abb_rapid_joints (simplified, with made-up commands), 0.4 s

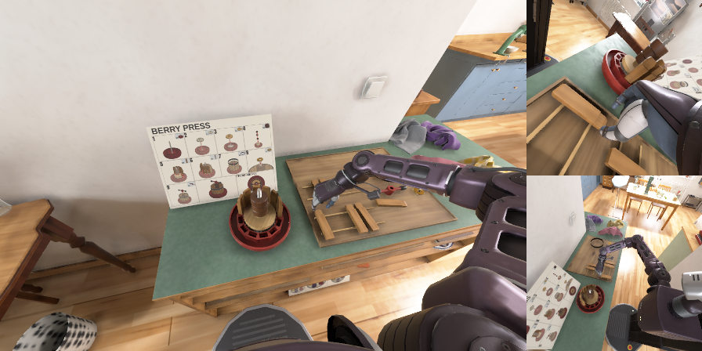R joints 86 70 -111 94 129 -56 -87, 414 -275 861, 0 1 -100, 0 100 1, 23, tips 13 15 104, 13 64 105, 5 36 62, -8 34 55, -18 34 49. Torso joints 658. Base. Camera 128 -18 1378, 67 -13 -74, -19 -98 0
MoveAbsJ [86.0,70.1,-111.1,93.6,128.6,-55.8,-86.6], v10, fine, tool0;
g_MoveTo 22.7;
Set_thumb [12.6,14.9,104.3];
Set_index [12.8,63.9,105.2];
Set_middle [5.4,36.5,62.0];
Set_ring [-8.3,33.8,55.2];
Set_little [-18.3,33.7,48.9];
Set_torso [657.9];
Set_base [0.0,0.0,0.0];

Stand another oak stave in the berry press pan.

MoveAbsJ [80.7,67.6,-110.6,89.9,130.0,-53.1,-91.1], v80, fine, tool0;
g_MoveTo 23.2;
Set_thumb [12.7,14.7,104.4];
Set_index [12.8,63.7,105.2];
Set_middle [5.4,36.5,62.2];
Set_little [-18.1,33.7,48.8];
